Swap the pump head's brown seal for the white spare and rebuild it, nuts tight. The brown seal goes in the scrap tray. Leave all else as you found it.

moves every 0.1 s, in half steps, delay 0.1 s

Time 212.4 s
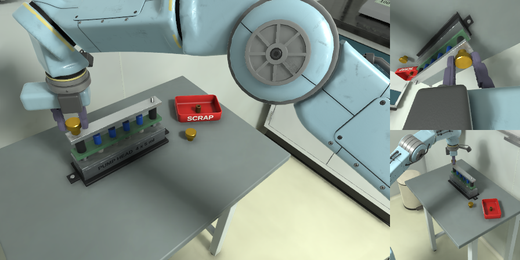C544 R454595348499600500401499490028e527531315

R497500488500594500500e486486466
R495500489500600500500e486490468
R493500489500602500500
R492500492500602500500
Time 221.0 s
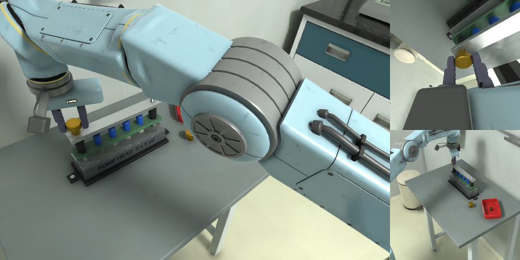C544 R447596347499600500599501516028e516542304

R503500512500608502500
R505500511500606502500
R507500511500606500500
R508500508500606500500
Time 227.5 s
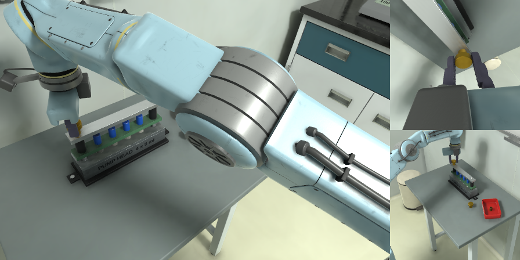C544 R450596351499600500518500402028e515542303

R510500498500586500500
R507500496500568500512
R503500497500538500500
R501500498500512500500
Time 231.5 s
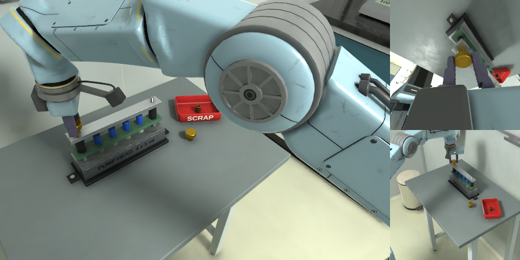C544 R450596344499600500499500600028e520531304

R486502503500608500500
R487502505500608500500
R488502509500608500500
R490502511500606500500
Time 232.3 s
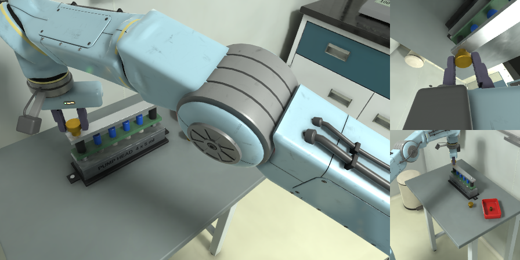C544 R447596347500600500600501510028e516542303

R503502514500606502500
R505502513500608502500
R509502512500608500500
R511502510500608500500
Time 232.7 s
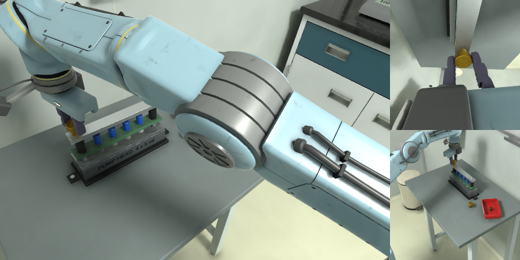C544 R448596350499600500571500429028e515544304

R512502507500608500500
R514502505500606500500
R515502503500606500500
R514502499500604500500
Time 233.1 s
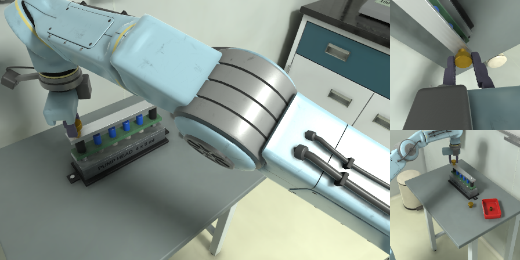C544 R450596351499600500500500400028e515541301

R512500497500590500500
R509500496500570500513
R505500497500540500500
hold
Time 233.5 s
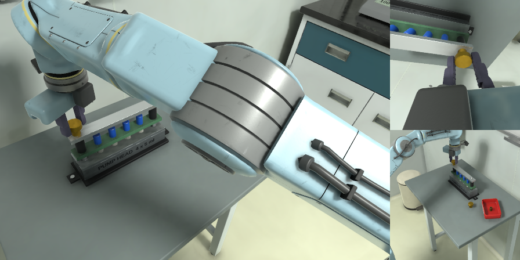C544 R452596351499600500451499413035e514539298

hold
hold
hold
R497500505500474500500
R496500509500444500500
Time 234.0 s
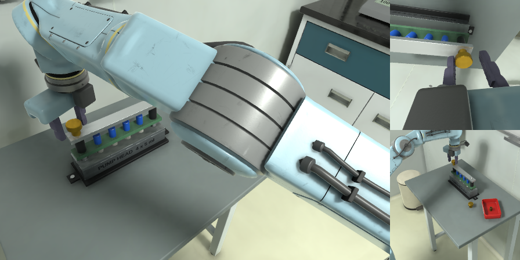C544 R452596351499600500450500413041e514539298

R492502508500422500500
R486500503500404500500
R484500500502396500500
R483500496502396501500
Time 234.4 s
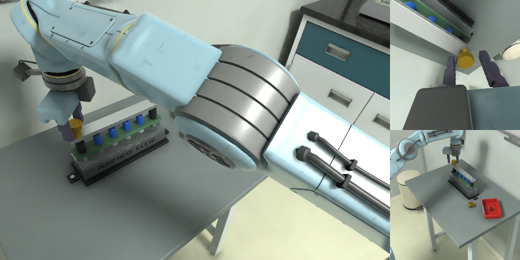C544 R450596352499600500514500401041e515543303

R484500492502398501500
R487498491502396501500
R491500488502394501500
R492500485502396500500
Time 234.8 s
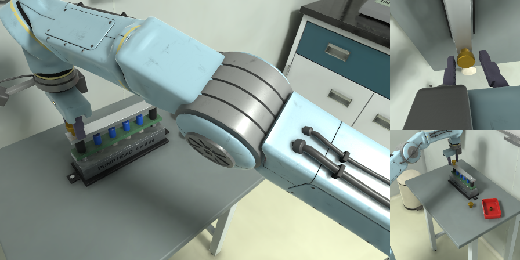C544 R447596351497600501580503440041e516543304

R496500483501396498500
R498502484501396496500
R502500483501394496500
R504500485499396496500
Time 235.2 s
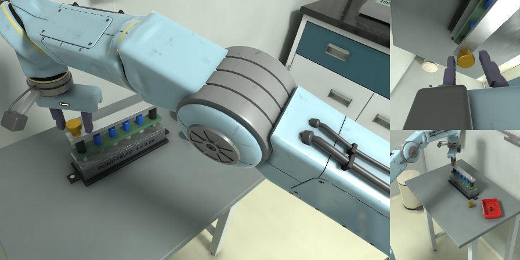C544 R446596347498600500599502515041e516542304

R509498486500398498500
R512500489500396500500
R514500488500396500500
R515500492500396500500
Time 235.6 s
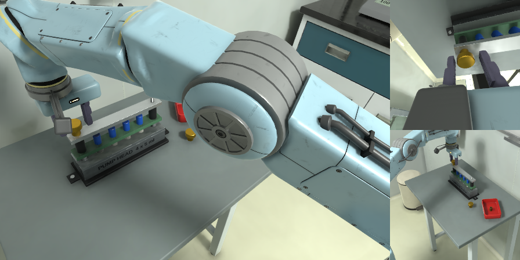C544 R448596344499600500559501581041e518535303

R515500494500396500500
R516500498500396500500
R515500504500398500500
R513500509500400500481
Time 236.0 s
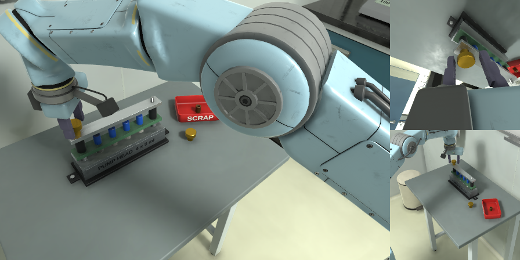C544 R450596343499600499495501600041e521531305

R509498510500414500500
R504500509500434502500
R501500506500462502500
R500500502
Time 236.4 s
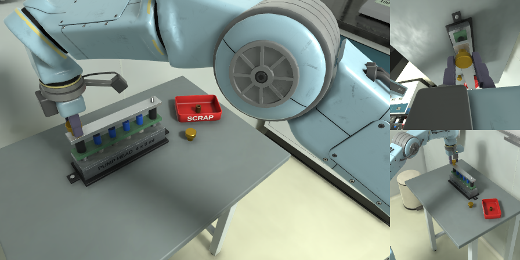C544 R453596345499600500435500576029e524529308

hold
R500500500500502500490
hold
hold
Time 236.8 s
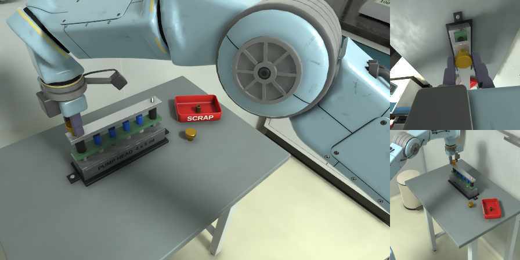C544 R453596345499600500431500573028e524529309

hold
hold
R498500499500526500500
R495500497500556500500
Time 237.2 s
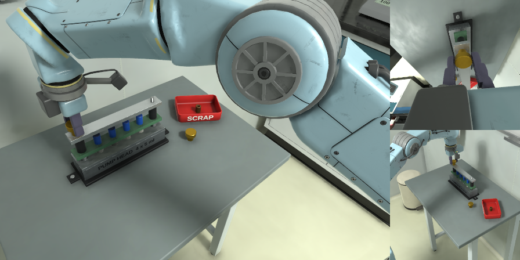C544 R452596345499600500437500578028e524529308

R491500496500580500500
R489500497500596500500
R487500499500602500500
R488500501500604500500
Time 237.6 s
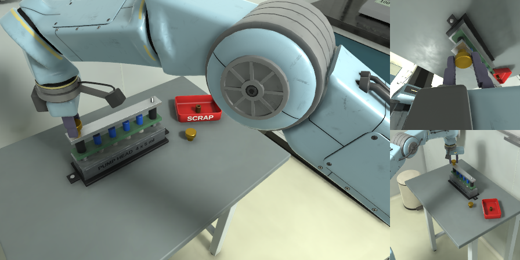C544 R450596344499600500500500600028e521531305

R488500503500604498500
R489500505500604498500
R490500509500604500500
R492500510500602500500
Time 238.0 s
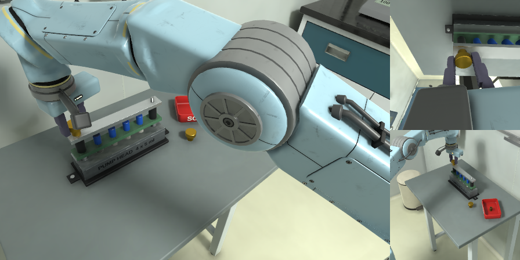C544 R448596345499600500571501571028e517537304

R495500512500604500500
R497500511500606500500
R499500513500606500500
R501500512500604500500
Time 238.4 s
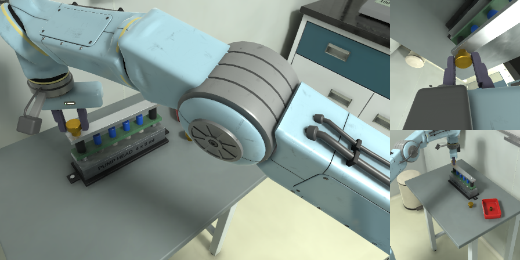C544 R447596348499600500600501509028e516541304

R503500512500606500500
R505500511500604500500
R509500510500604500500
R510500508500604500500
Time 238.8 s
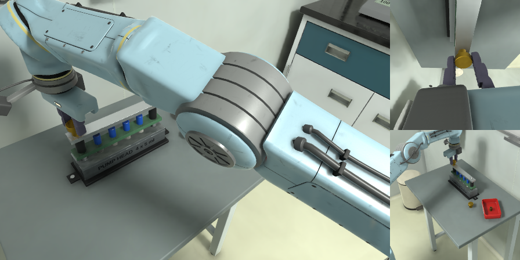C544 R448596350499600500570500429028e516544304

R512500505500604500500
R511500503500604500500
R513500501500604500500e494486475
R512500499500602500500
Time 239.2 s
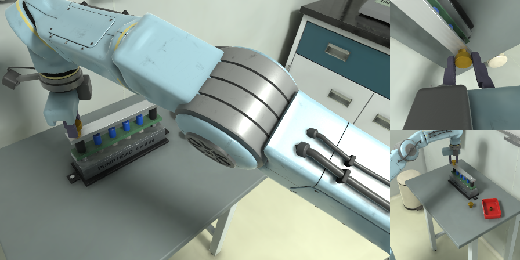C544 R450596351499600500499500400028e515541301

R510500498500586500500
R507500496500566500513
R503500497500538500500
hold
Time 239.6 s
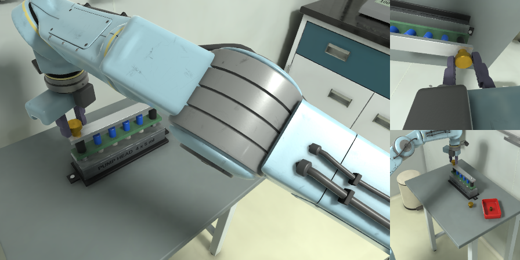C544 R452597351499600500450499413038e514539298

hold
hold
hold
R499500504500472500500
R496500509500440500500
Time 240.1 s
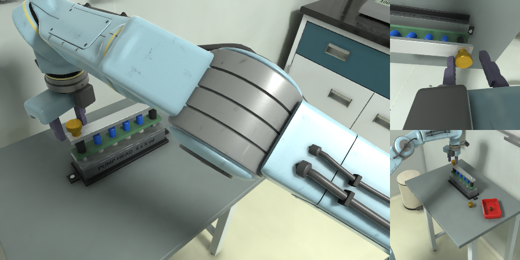C544 R452596351499600500457500410042e514539298

R490500509500416500500
R484500504500402500500
R483500498500394500500
R485502496502394501500
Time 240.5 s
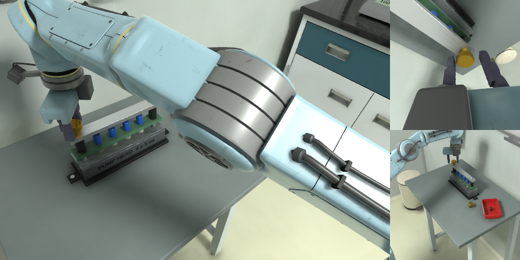C544 R449596352499600500526500403042e515544304

R486500493502394501500
R487498489504394501500
R491500488502396501500
R492500483502394500500
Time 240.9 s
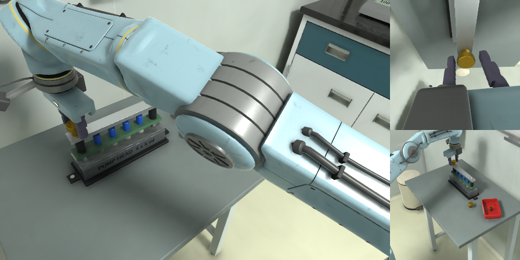C544 R446596351497600501582503443042e515544304

R496500484501396496500
R498502484501396494500
R504502483499396496500
R506500484500394498500
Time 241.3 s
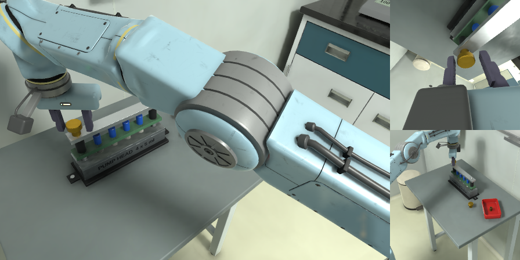C544 R446597347499600500596501528042e516542303

R509498486500390500500
R511500487500390500500
R516500490500388500500
R517500494500388500500
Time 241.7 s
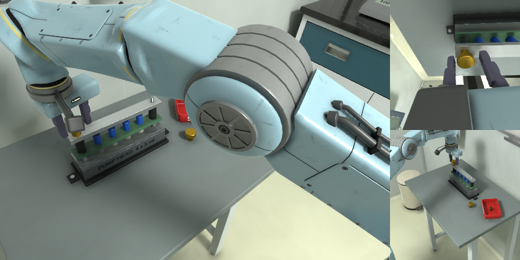C544 R448596344499600500553501585042e517536303

R516498498500390500500
R515498503502392500500
R514500507502398500481
R510500508500414500500
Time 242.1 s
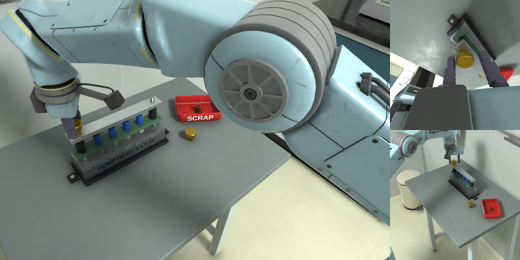C544 R452596344499600500464499593041e522529306

R506500509500440500500
R501500504500470500500
hold
hold
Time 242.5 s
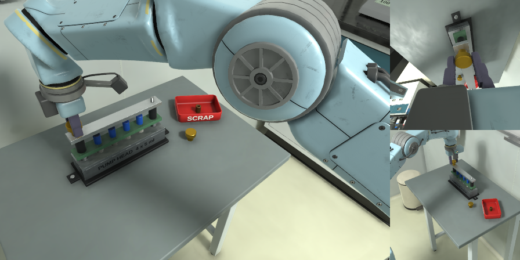C544 R452596345499600500440499580028e523529307

R498500499500528500490
R493500498500558500500
R489500497500584500500
R487500497500602500500
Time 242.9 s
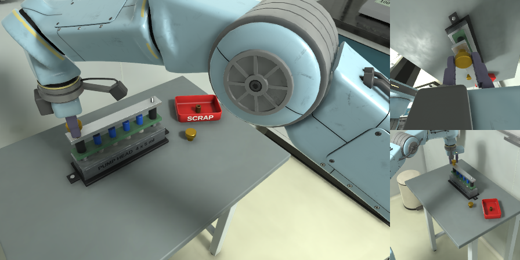C544 R451596344499600500474500597028e521530306

R485500499500610500500
R486500503500612500500
R487500505500610500500
R489500507500610500500
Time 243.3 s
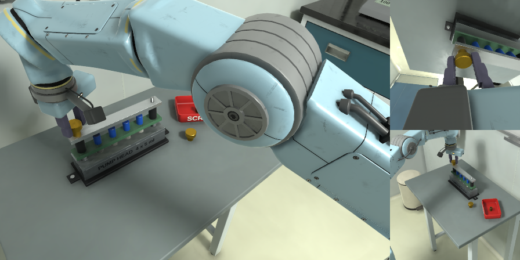C544 R448596345500600500553500585028e518535303

R490500511500612500500
R493500512500610500500
R495500514500608502500
R499500513500606502500
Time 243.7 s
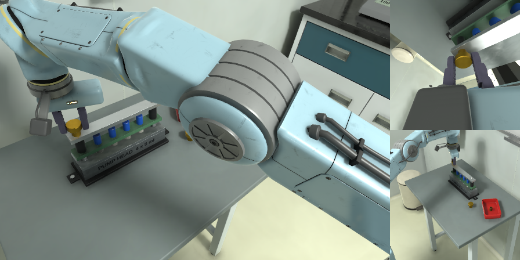C544 R447596347499600500598501517028e516541304

R501500512500604502500
R503500512500604502500
R505500511500606500500
R509500510498606500500
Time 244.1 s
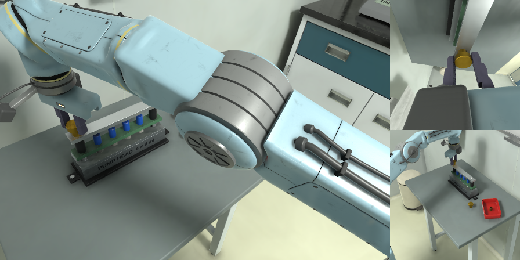C544 R447597350500600500582500443028e515544304

R508500508498594500500
R507500504500576500500
R507500502500550500500
R504500501500524500500
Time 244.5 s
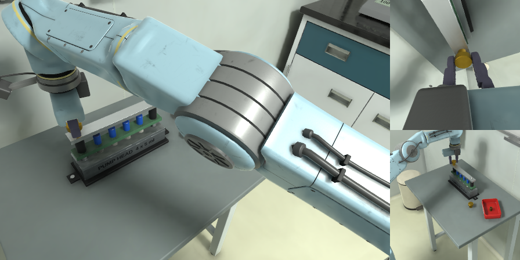C544 R449597351499600500540500408028e515543303

hold
hold
R502500500500504500513
hold
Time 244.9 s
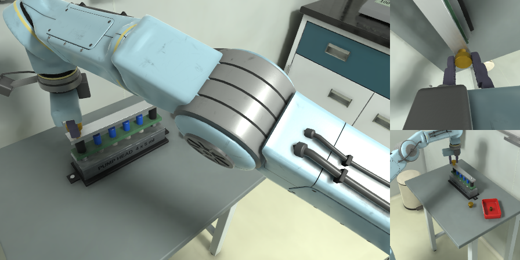C544 R449597351499600500537500407030e515542303

hold
hold
hold
hold
R498492500
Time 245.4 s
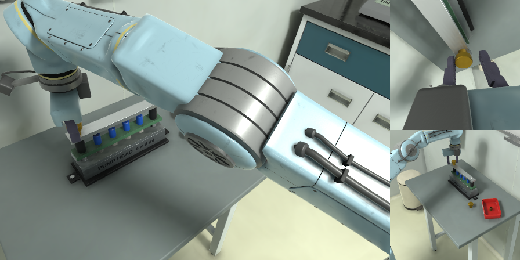C544 R449597351499600500536500407041e515542303

R499480502
R501466504
R505458505500498500500
R521466509500494500500
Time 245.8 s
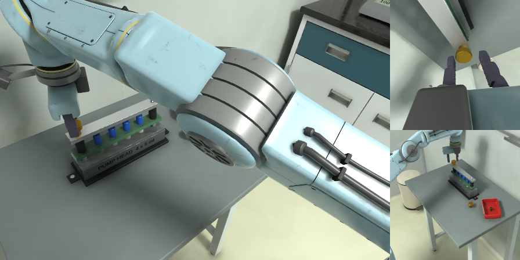C544 R449592352499600500536500407041e516543304

R542482519500488500500
R560494527500472500500e520428479
R573504532500456500500
R582510534500440500500
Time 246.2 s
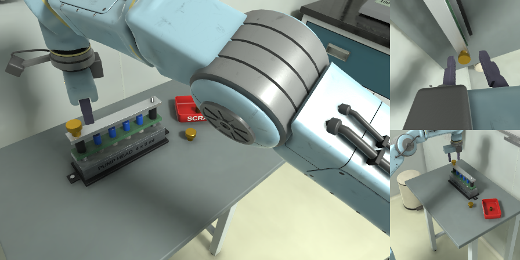C544 R459588356499600500550500414041e521527301

R587514537500424498500
R583518536500414498500
R578522533500410500500
R573526532500408500500
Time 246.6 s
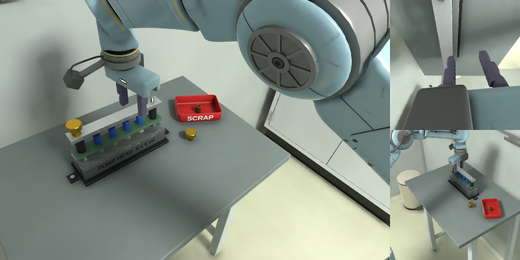C544 R478592363499600500590501456041e531515306

R571530530501408498500
R569536531501410498500
R569544531500410500500
R567556529500416500500
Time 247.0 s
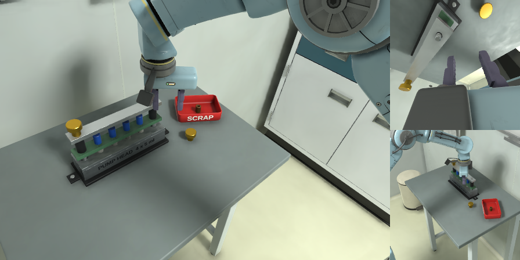C544 R493599370499600500597500524041e541511315

R562568526500424500500
R548570519500442500500
R530564513500466500500
R514550505500482500500
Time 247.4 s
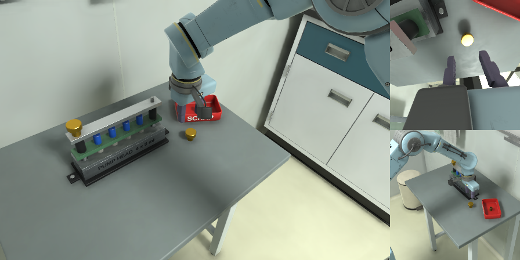C544 R505613375499600500573501568041e546515324

R504534501
R502518501
R500506500
hold
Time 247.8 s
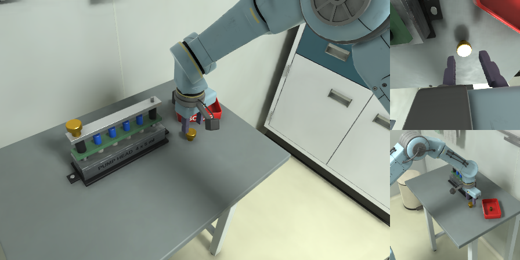C544 R506619375499600500570501572041e546517326

R500500500
hold
R500506500
R500516500
R500526502
